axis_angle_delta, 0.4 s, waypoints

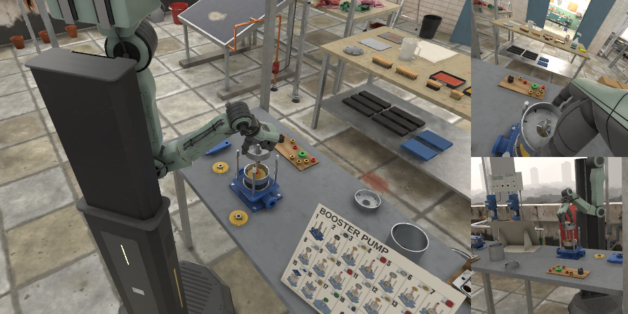R 303 -306 245, 18 20 -96, 65 -75 -3, 64, tips 20 0 149, 20 112 151, 8 54 76, -14 52 67. Base. Camera -666 -529 1049, 72 23 -65, 31 -95 0

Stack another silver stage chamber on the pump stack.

position: -0.1 0.1 -8.2; rotation: -0.91 -0.33 -0.24 0.3; gripper: 4.9; thumb: 0.1 1.7 0.1; index: 0.1 -1.8 0.1; middle: 0.0 0.0 0.0; ring: 0.0 0.0 0.0
base: 0.0 0.0 0.0
